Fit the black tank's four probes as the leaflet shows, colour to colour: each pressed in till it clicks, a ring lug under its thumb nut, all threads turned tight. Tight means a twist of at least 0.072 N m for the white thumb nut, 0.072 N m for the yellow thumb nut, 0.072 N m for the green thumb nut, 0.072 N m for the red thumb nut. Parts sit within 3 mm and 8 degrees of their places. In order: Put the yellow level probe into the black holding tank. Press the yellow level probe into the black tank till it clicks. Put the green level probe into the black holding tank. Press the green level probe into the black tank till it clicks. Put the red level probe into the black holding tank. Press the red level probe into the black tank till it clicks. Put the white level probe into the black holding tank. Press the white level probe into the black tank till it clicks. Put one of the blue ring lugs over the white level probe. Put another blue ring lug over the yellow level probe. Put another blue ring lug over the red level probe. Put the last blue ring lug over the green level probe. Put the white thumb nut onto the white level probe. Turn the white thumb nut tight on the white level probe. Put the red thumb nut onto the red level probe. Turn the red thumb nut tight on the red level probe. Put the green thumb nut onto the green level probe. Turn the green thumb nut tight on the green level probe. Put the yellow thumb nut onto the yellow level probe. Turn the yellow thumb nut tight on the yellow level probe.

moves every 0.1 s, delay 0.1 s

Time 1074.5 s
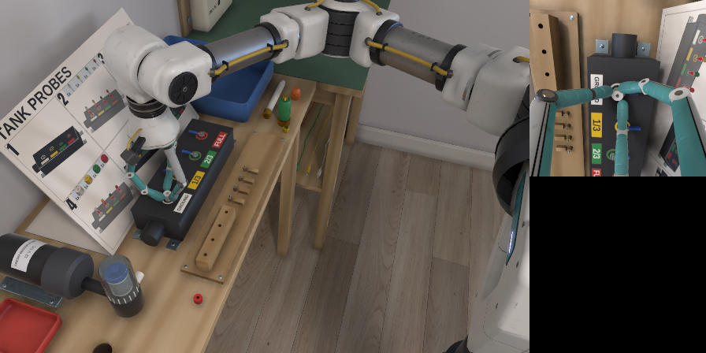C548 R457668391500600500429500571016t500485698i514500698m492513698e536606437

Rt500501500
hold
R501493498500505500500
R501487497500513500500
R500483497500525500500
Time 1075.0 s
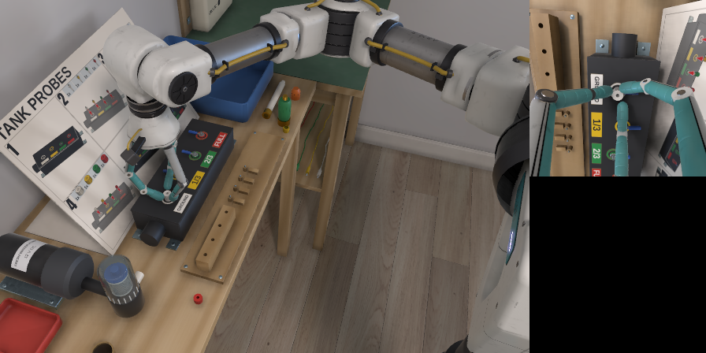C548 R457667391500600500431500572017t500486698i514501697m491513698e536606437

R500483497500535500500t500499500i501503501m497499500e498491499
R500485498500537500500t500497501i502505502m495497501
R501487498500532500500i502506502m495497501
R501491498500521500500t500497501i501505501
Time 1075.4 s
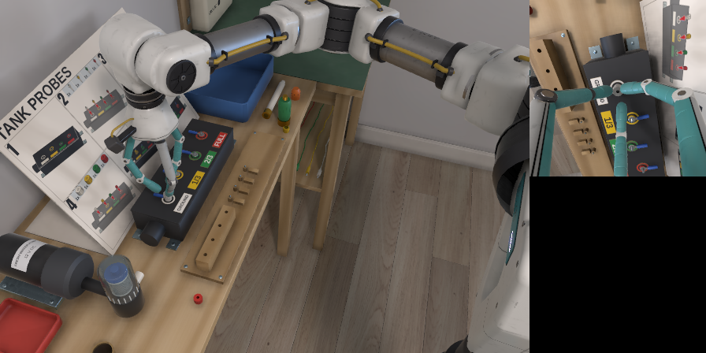C548 R457662391500600500461500592020t500484699i515505699m487511699e536603437

Rm498499500
hold
Rm499499500
hold
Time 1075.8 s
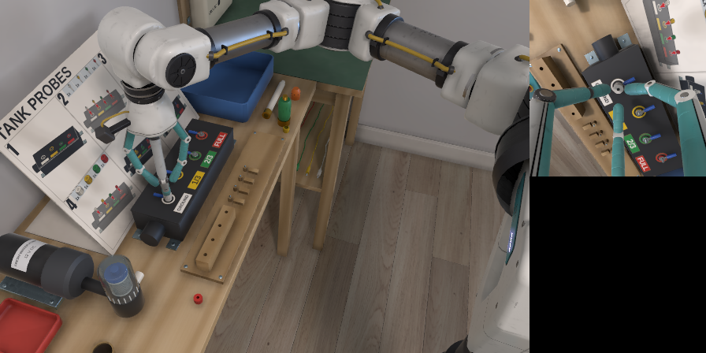C548 R457660390500600500474500596023t500482699i516509699m484509699e536602436

hold
R505501488501491500500
R509503477501481500500
R515506462501468500500
R518508452500460500500
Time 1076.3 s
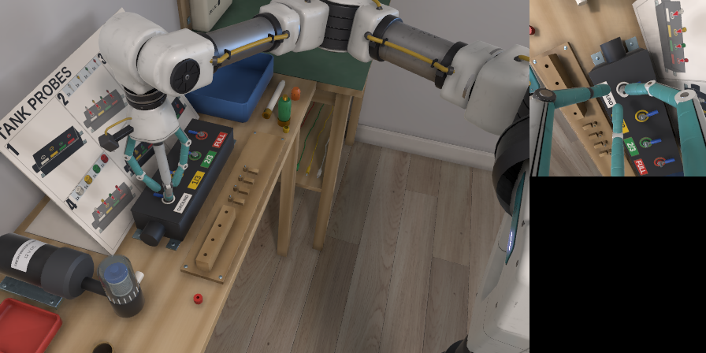C548 R459661385500600501458499591023t500482699i516509699m484509699e535603435

R521509446500454500500
R522509443500452500500e487505486
R522509442500451499500e485504484
R522510442500451499500e484504482
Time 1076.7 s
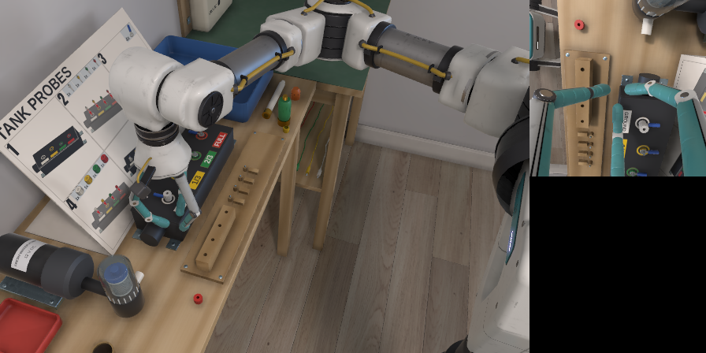C548 R466665367499600501418499557023t500482699i516509699m484509699e530605431

R522509443500452499500
R521509447500455499500
R518507456500462500500
R513505466500471500500
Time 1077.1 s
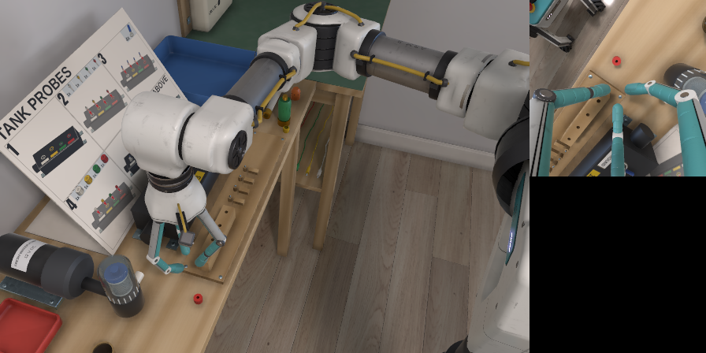C548 R472668350500600501400500509023t500482699i516509699m484509699e525607424

R508503479499482500500
R504501489
hold
hold
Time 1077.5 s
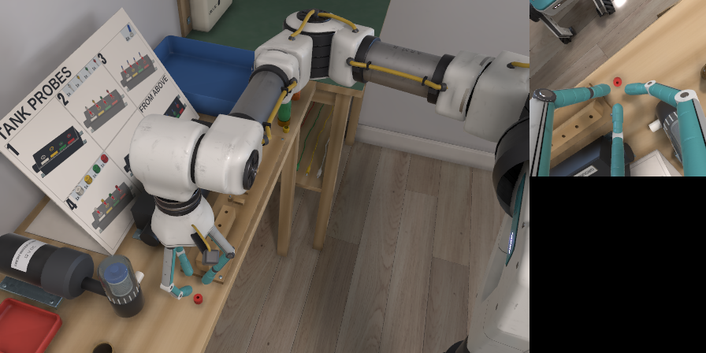C548 R474669345500600500400500493023t500482699i516509699m484509699e523607422

hold
R500513499
R500526500
R501536500
R501535500
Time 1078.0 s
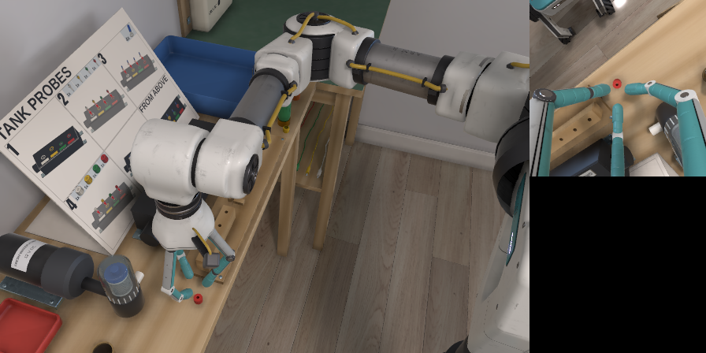C548 R474674345500600500400500493023t500482699i516509699m484509699e524611422

R501528499
R501522499
R500513499
hold
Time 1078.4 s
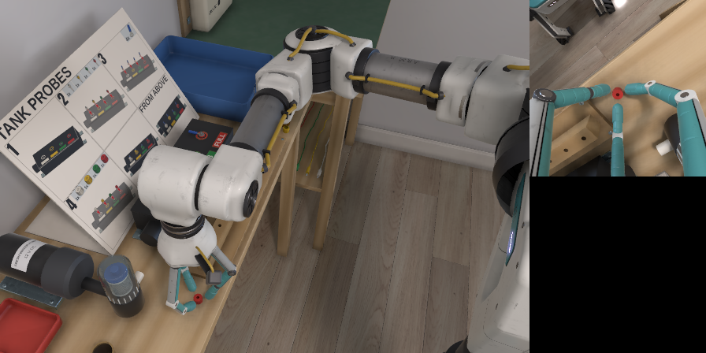C548 R474683345500600500400500493023t500482699i516509699m484509699e525616422

hold
hold
hold
Rt500505500i496498500m503498500
hold
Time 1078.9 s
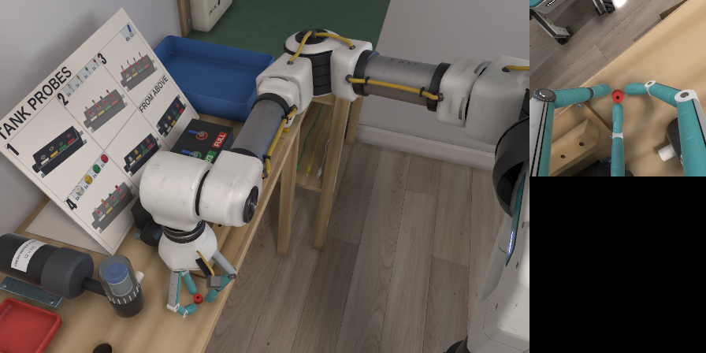C548 R474684345500600500400500494022t500483699i515508699m485509699e525616422

Rt500505500i496498500m503498500
Rt500505500i496498500m503498500
Rt500505500i496498500m503498500
Rt500501500i499500500m503498500
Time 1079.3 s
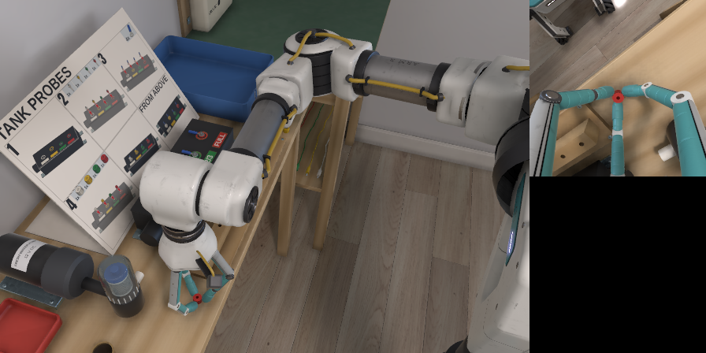C548 R474684345500600500400500494012t500489700i511507700m488507699e525616422

Rt500503499i497498499m503499499
Rt500508497i490494496m509495497
Rt500513495i483490493m515492494
Rt500514495i482489492m516490493
R501497499t500512495m516491493
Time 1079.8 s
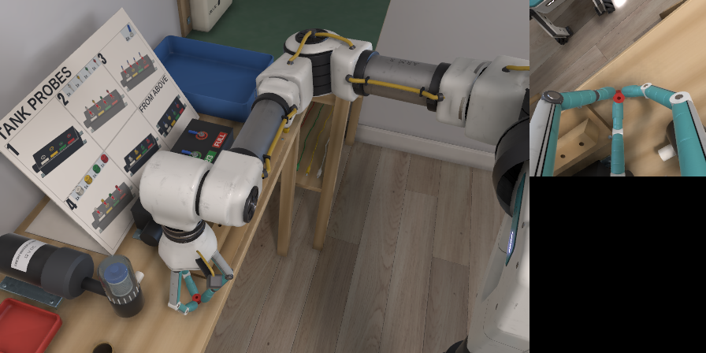C548 R474684345500600500400500494009t500491699i510507700m490506699e525616422

R501494499i482488492
R501490499
R501486499
R500482499
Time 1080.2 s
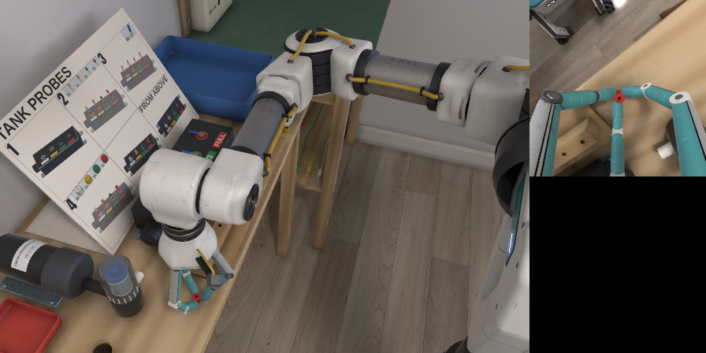C548 R474682345500600500400500494009t500491698i510506700m490505699e525615422

R500479498
R500480498e498487500
hold
hold
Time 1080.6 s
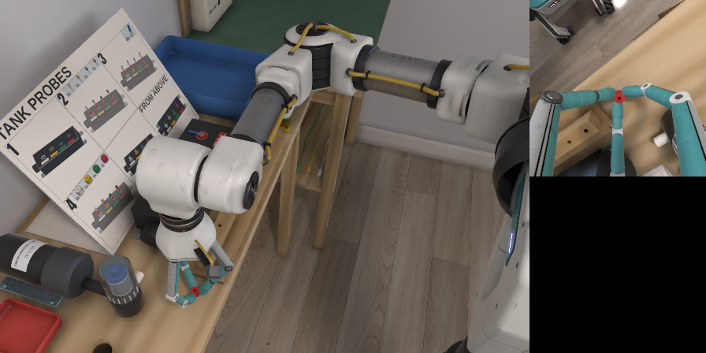C548 R474676345500600500400500494009t500491698i510506700m490505699e524611422

Rt500511496m516493493
hold
hold
R500487509500497500500
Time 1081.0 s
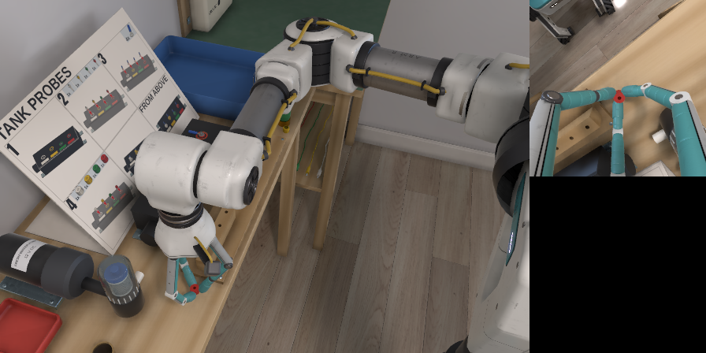C548 R474676345500600500400500494009t500491698i511506700m491506698e524611422

R499475520500492500500
R498465535501483500500
R498465544501473500500
R498473546501460499500
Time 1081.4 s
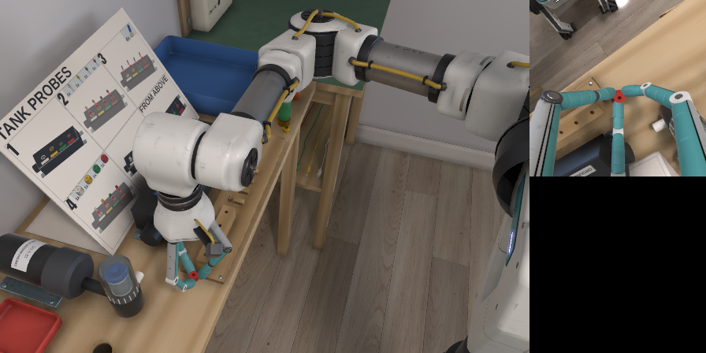C548 R474668353500600500402500482009t500491698i511506700m491506698e528606428

R498482545500449499500
R498491544500442499500
R497496543500439500500
R497498543501439500500e522498521
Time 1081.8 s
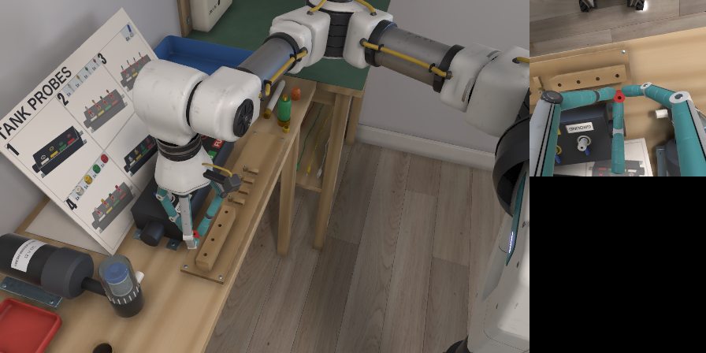C548 R473663368500600500426500433009t500491698i511506700m491506698e535604436

R497499544501439500500e522497520
R497499544501438500500i481490491m514492494
R498499544501438500500
R498498543501438500500
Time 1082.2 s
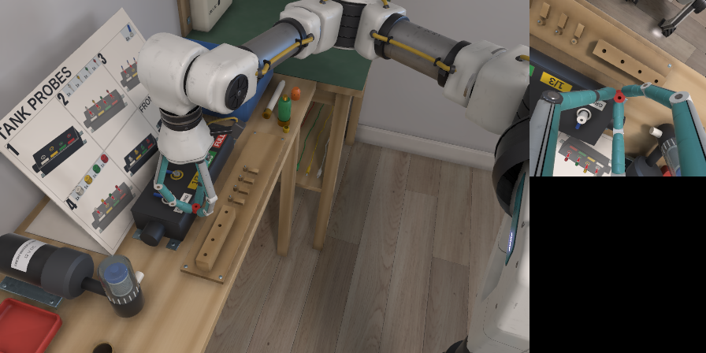C548 R472663382500600500485500401009t500491698i510506699m491506698e542604442

R498498544501438500500
R497498544501438500500
R497499544501439500500e518498512
R497499546501440500500e519497512
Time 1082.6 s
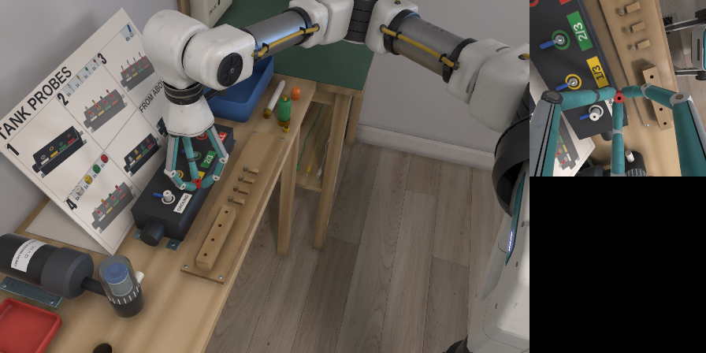C548 R471663397500600500552500415009t500491698i510506699m490506698e548604446

R497498550501442500500t501510497i482489492m516493494
R497497555501446500500
R497497560501450500500
R497496560501454500500
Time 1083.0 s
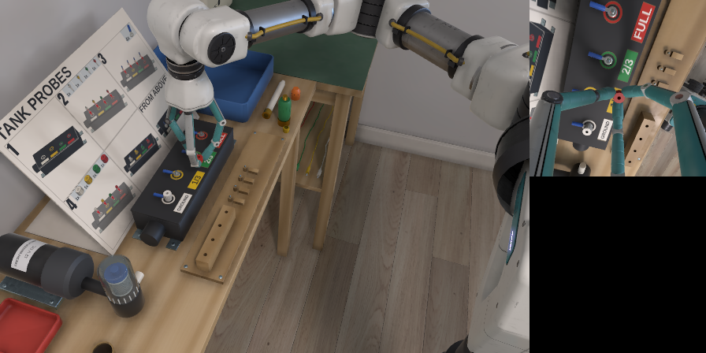C548 R470662414500600501593500462009t500490699i510506699m491506698e555603450

R497497557500459500500
R497503546500469500500
R497509533501479500500
R498509518501489500500
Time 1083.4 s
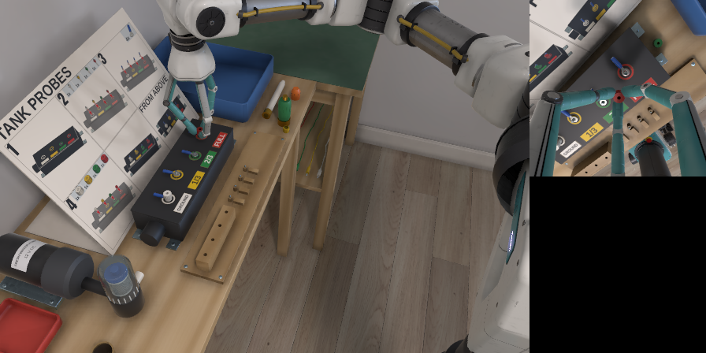C548 R469663432500600500600500504009t500490699i510506699m491506698e558603452

hold
hold
hold
hold
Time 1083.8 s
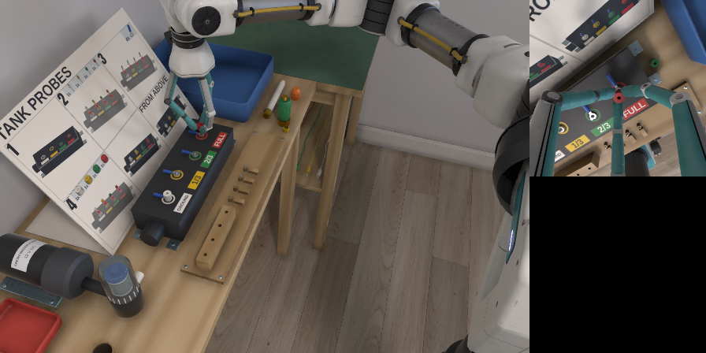C548 R468665436500600501599500511009t500490699i510506699m491506698e558604452

R501502498500499500500
R501505498
R501506498
R500505499500501500500
R500502499500511500500
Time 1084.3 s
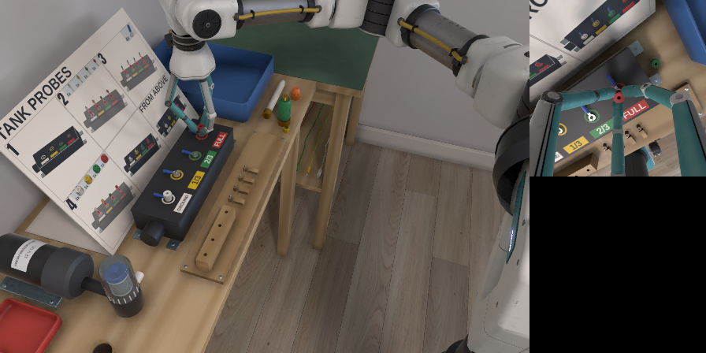C548 R469667435500600501599500512009t500490699i510506699m491506698e559605452

R500501499500524500500e499499500
R500499499500543500500
R500499500500558500500
R500499500500568500500
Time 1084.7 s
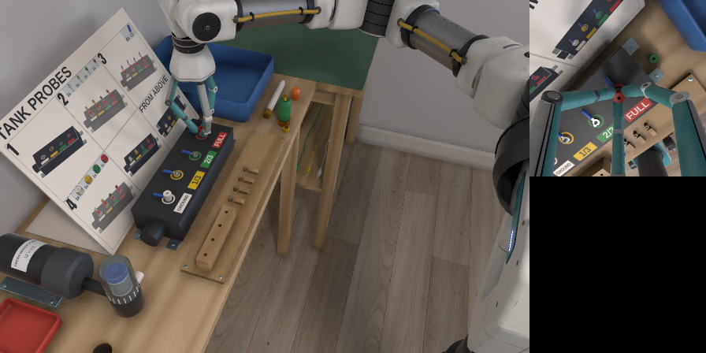C548 R469667436500600500598500482009t500490699i511506699m491506698e558605452

R501499500500573500500t501511496i480490491m514492494e500502500
R501499500500575500500
R502499500500575500500
R502499500500575500500
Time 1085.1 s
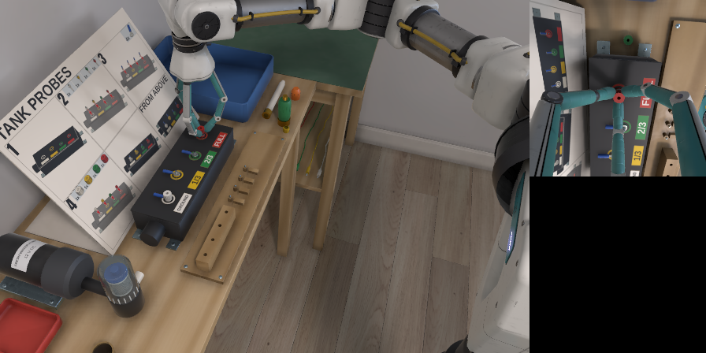C548 R469667436500600500555500416009t500491699i510506699m491506698e559605452

R502499499500575500500e501503500
R502499499500575500500
R502499499500575500500
R502499498500575500500e500503500
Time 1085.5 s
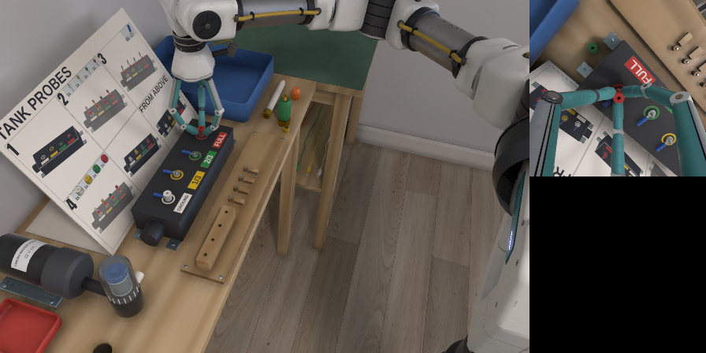C548 R469667436500600500474500403009t500490699i510506699m490506698e559606452

R502499498500575500500
R502499498500575500500e502501501
R502499498500575500500
R501499498500575500500t501510497
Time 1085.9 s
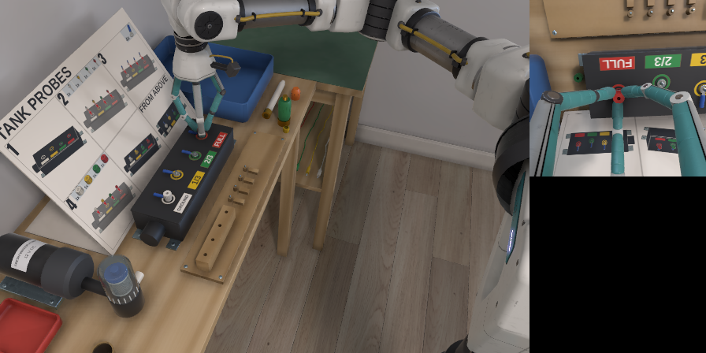C548 R469667436500600500411500455009t500491699i510506699m490506699e560607452

R501499497500575500500
R501499497500575500500e499503499
R501499497500575500500
R501499497500575500500
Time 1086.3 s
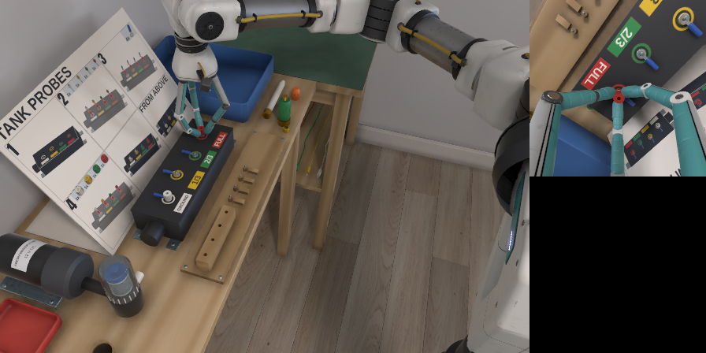C548 R469667436500600500407500536009t500491699i510506699m490506699e559608452

R500499497500575500500e499503499
R500499497500575500500
R500499498500575500500
R500499498500575500500e498503499
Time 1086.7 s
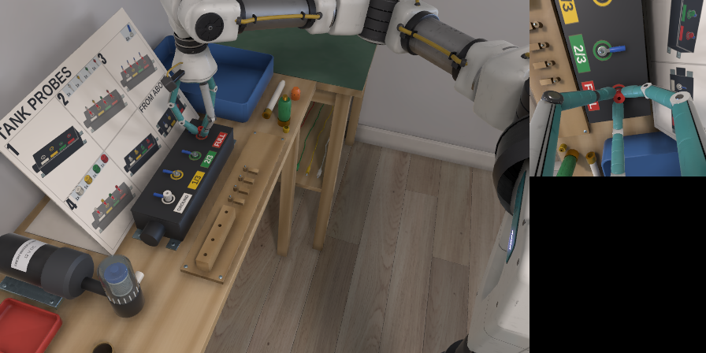C548 R469667435500600500465500594009t500491699i510506699m490506699e559609452

R499499498500575500500
R499499498500576500500
R499499498500572500500
R500499499500552500500
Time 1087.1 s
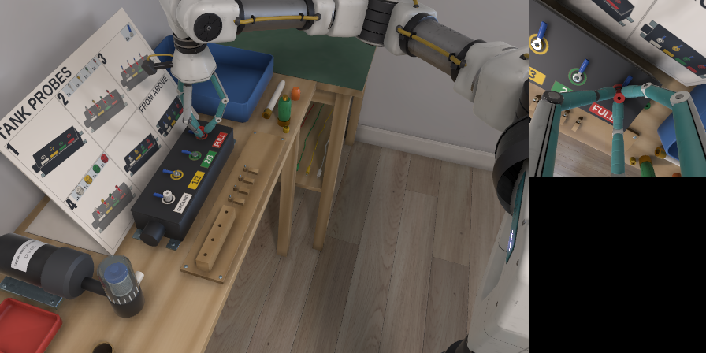C548 R469667435500600500547500588009t500491699i510506699m491506698e558610451

R500499498500529500500
hold
Rt501510496
hold
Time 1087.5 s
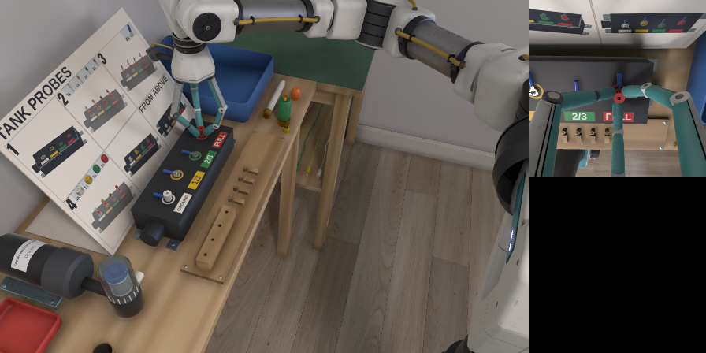C548 R469667435500600500574500567009t500491699i510506699m491506698e558611451

hold
R501498499500475500500t501505498i490494496m507496497e501496501
R502498500500451500500t500500501i499500500m500499500
R502498500500431500500t500499500i501500500m499501500
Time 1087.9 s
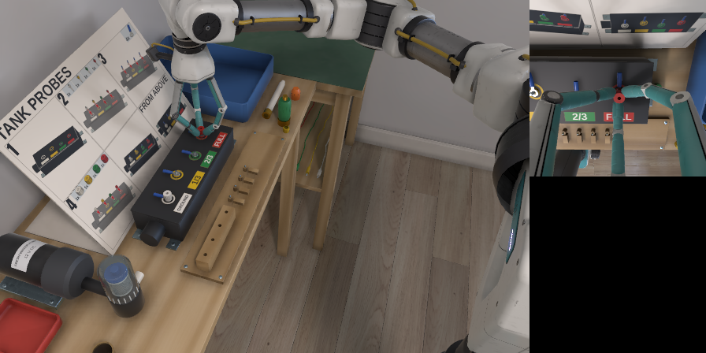C548 R469667435500600500566500575009t500490699i510507699m490506699e558610451

R501498500500424500500t500499500i502500500m499501500e502496501
R501498500500421500500t500498500i502500500m499502500
R500498499500421500500t500498500i502501500m498502500
R501498499500421500500t500498500i501501500e501496501
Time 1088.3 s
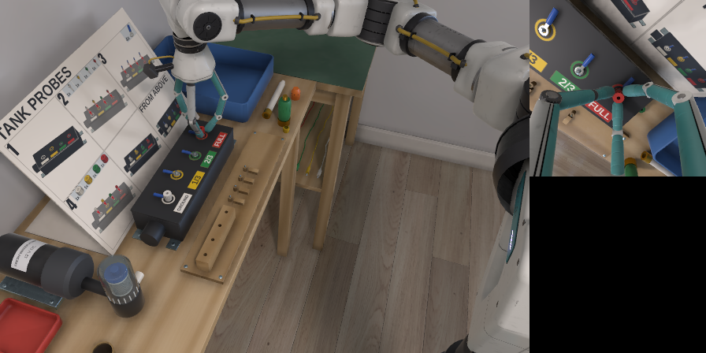C548 R469667436500600500488500599014t500488699i513507699m488507699e558609452

R500499499500421500500m500500499
R500498499500420500500t500498500m500499500
R501499499500420500500t500498500m500500501
R501499499500421500500t500498500m499500501e501497501
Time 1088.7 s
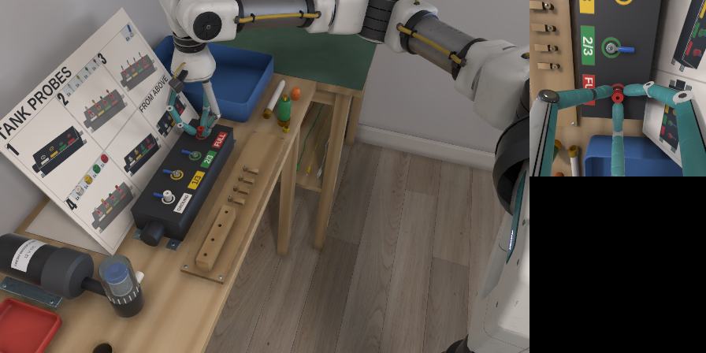C548 R469667436500600500415500553017t500485699i513508699m487507698e559608452

R501499499500421500500i501500500
R500498499500421500500m499500500
R500498498500421500500
R500498498500421500500e500497500
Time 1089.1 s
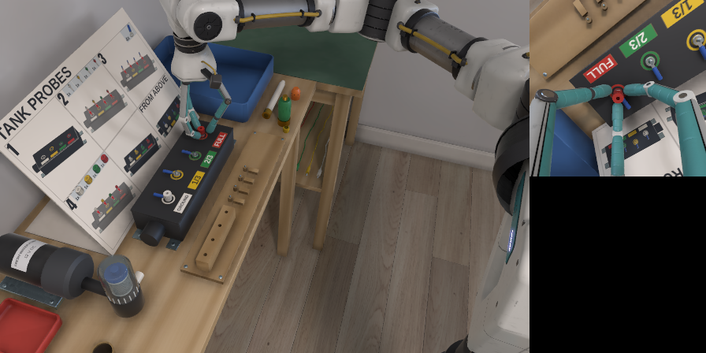C548 R469667436500600500405500468019t500484699i514508699m486508699e559607452

R501499498500420500500
R501498499500420500500
R501499499500420500500
R501499499500421500500e500497500
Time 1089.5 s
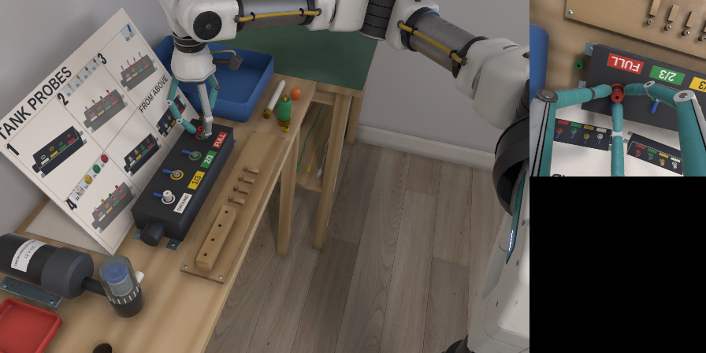C548 R469667436500600500466500406020t500484699i514508699m486508699e559606452

R500499499500421500500
R500498499500421501500
R501499499500421501500
R501499498500421501500e501498501
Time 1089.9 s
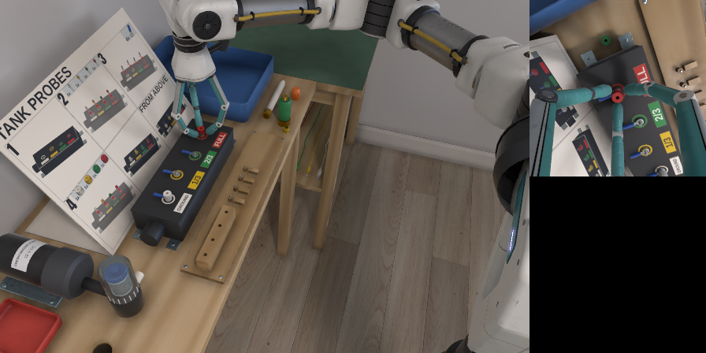C548 R469667436500600500551499414020t500484699i514508699m486508699e559606452

R501499498500421500500
R500498498500420500500
R500498499500424500500
R500498499500445501500
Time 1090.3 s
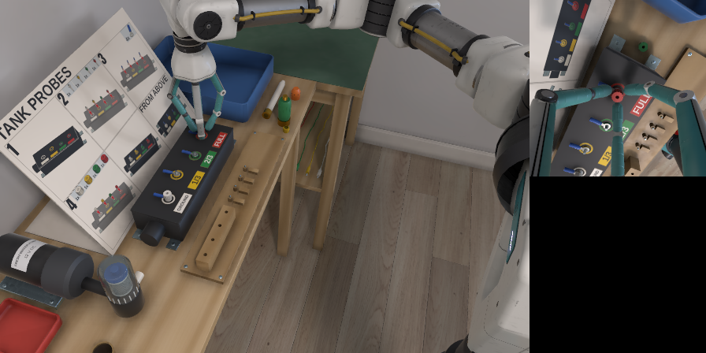C548 R469667436501600499599499485020t500484699i514508699m486508699e559605452

hold
hold
R501499499500497500500
hold
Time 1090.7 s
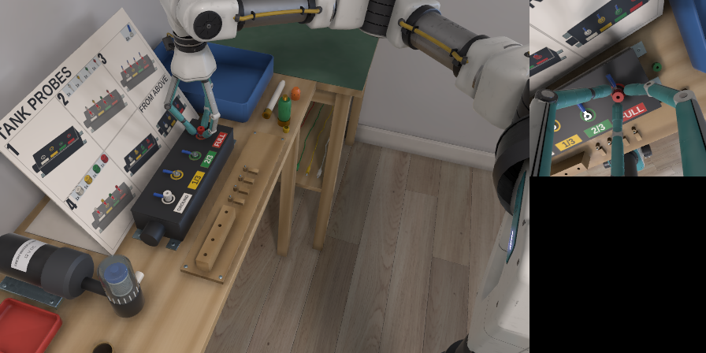C548 R469667436500600499598500522020t500484699i514508699m486508699e559605452

hold
hold
Rt500504500i496498500m504498500
hold
Rt500504500i496498500m504498500
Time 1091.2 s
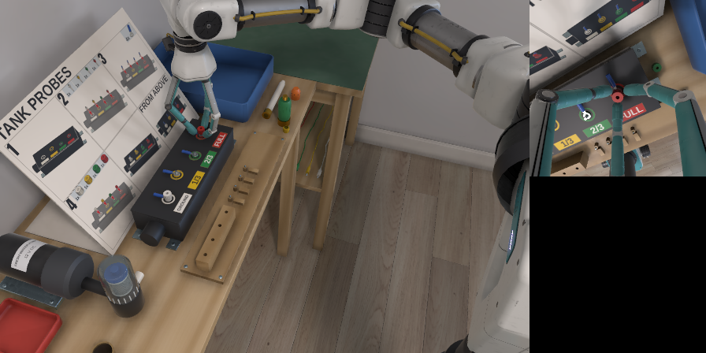C548 R469667436500600499597500522014t500487699i512507699m488506699e559605452

Rt500499500i496498500m504498500
Rt500499500i499500500m504498500
Rt500503499i496498499m504498499
Rt500509497i490494495m510495495
Rt500511496i487493494m512493494
R500498499501513500500e500497500
R500498499501537500500t500509497
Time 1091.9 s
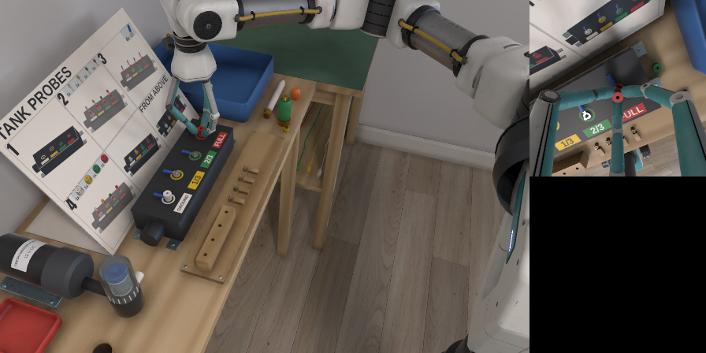C548 R469667436500600499598500520009t500489699i510506699m491505699e559605452

R500497499501559500500
R501498499500573500500
R501498499500577500500i487492495m513494495e500501500
R501498499500579500500t500510497i486491494m515493494
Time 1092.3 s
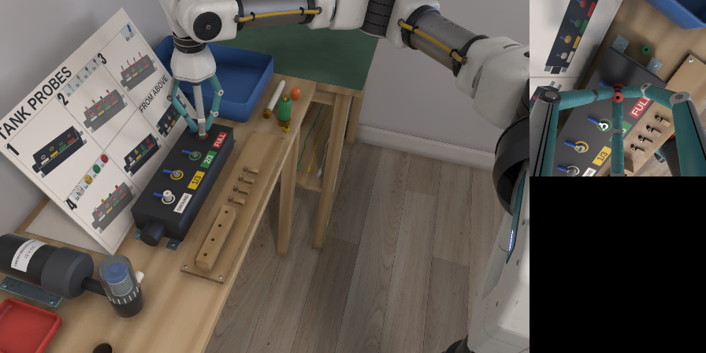C548 R469667436500600500587500451009t500489699i510506699m491505699e559605452

R501497499500579500500t500512496i484491493m517492493
R501498499500580500500i483491493
R501498499500580500500e499502500
R501498498500580500500t500512496
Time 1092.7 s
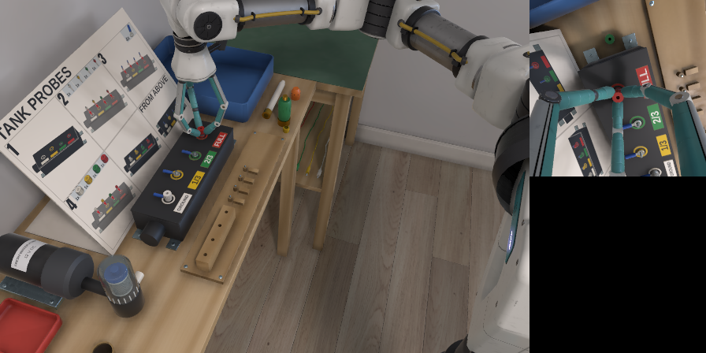C548 R469667436500600500516500401009t500489698i510506699m491505699e559606452

R501497498500580500500
R501497498500580500500
R501497498500579500500e498502499
R501498498500579499500
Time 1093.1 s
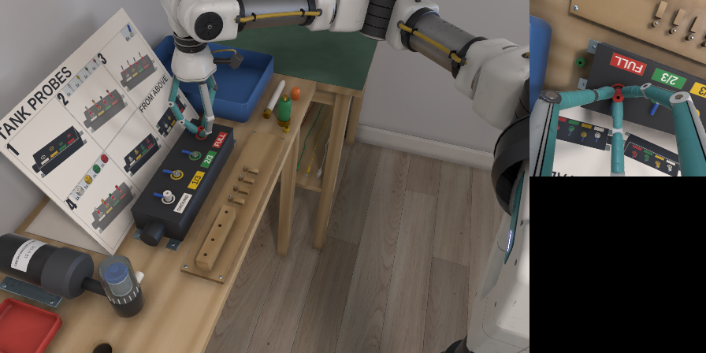C548 R469667436500600500433500425009t500489698i509506699m491505699e559607452

R501497498500579500500
R501497498500580500500e499502499
R500497498500580500500
R500497498500580500500
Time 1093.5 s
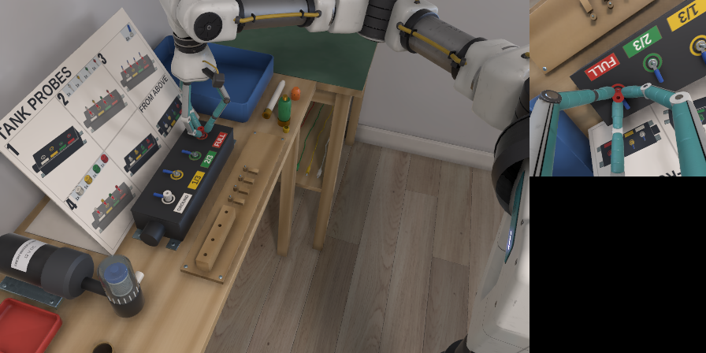C548 R469667436500600500400500505009t500489698i510506699m491505699e559607452

R500497498500580500500m518492493e499503499
R500497498500579500500
R500497498500579500500
R500497498500579500500e500503500
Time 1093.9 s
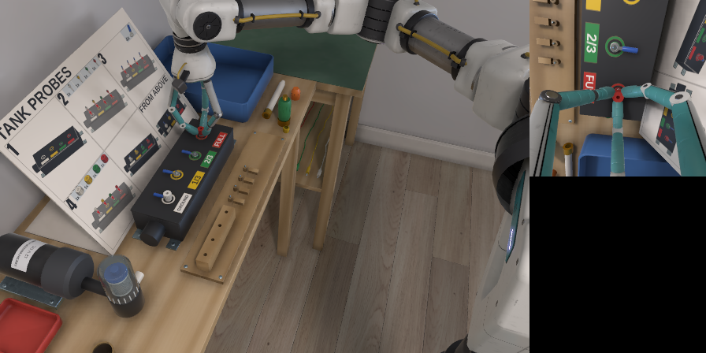C548 R469667436500600500441500581009t500489699i510506699m491505699e558608452

R500497498501580501500
R500497498501580501500
R500497499501580500500e500503499
R500497499500580500500
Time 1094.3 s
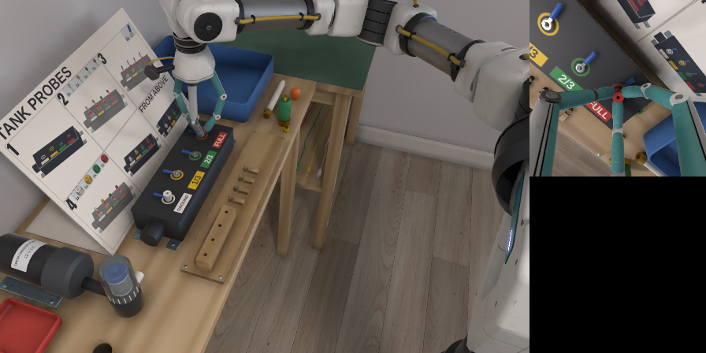C548 R469667436500600500526500597009t500489698i510506699m491505699e558610452

R500497499500566500500i482490492m518493492
R500497499500543500500
hold
Rt500510496i483492493m516493493
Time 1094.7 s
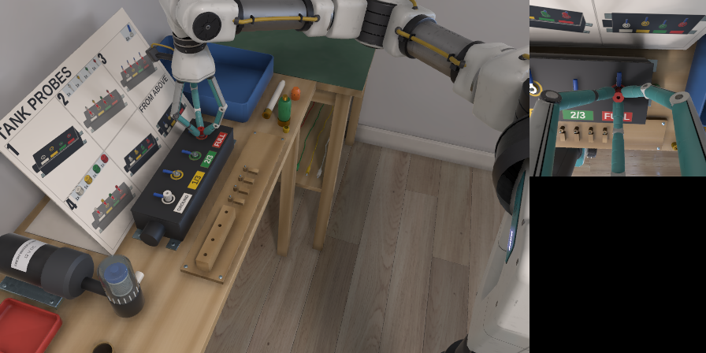C548 R469667436500600500575500566009t500489698i510506699m491506699e558611451

R501497499t500511496i482491492m518492492
hold
R501497499501496501500t500509497i486493494m514494494
R501498499500475501500t500503499i495498498m505498498
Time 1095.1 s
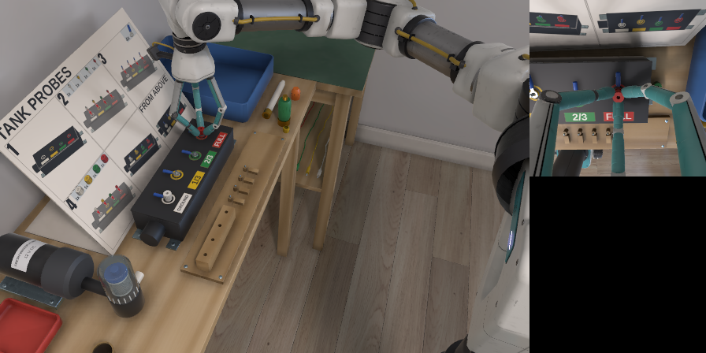C548 R469667436500600500575500566009t500489698i510506699m491506699e558611451

R501498499500451500500t500499500i501500500m499500500e501496501
R501498499500432500500t500498500i501500500m499501500
R500498499500424500500t500498500i502500500m499502500
R500499499500422500500t500498500i502501500m499502500
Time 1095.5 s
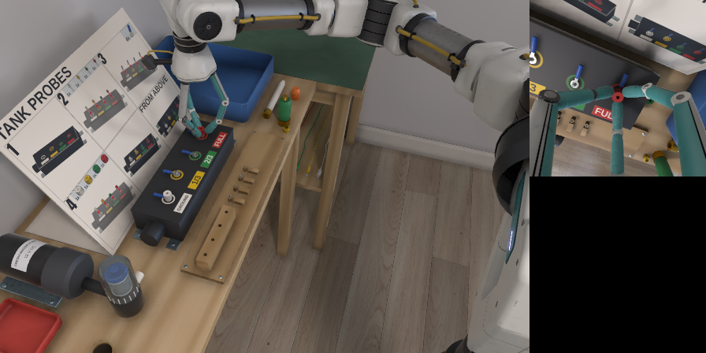C548 R469667436500600500522500597014t500487699i511508699m489507699e559609452

R501499499500421500500e501496501
R501499498500421500500
R501498498500420500500i501500500m498501500
R501499498500420500500t500499501i501500500
